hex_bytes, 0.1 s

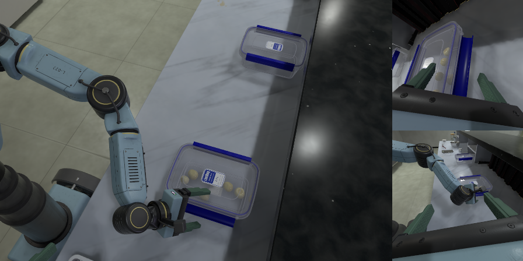R -205 588 105, 42 39 82, 91 -20 -37, 110. L 27 814 285, 77 55 31, -24 71 -66, 93. Camera 879, 2 83 55, 100 -2 0

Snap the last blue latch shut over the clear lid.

80080080080080080000081C7B882C8197D87E1287
